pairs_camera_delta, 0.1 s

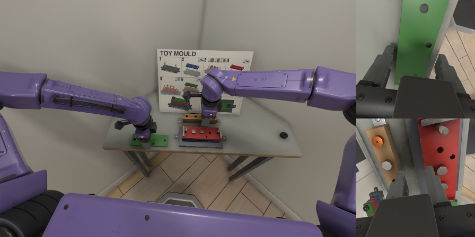R 117 5 615, 0 56 83, -5 82 -56, 34. L -132 88 629, 0 56 83, -4 83 -56, 69. Base. Camera 1422, 0 -56 -83

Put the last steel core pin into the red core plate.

R: position x=+12 y=-29 z=+38 rotation rx=+0.2 ry=+0.4 rz=-0.3 | L: position x=+0 y=+0 z=+0 | base forward=+0 left=+0 turn_left=+0.0
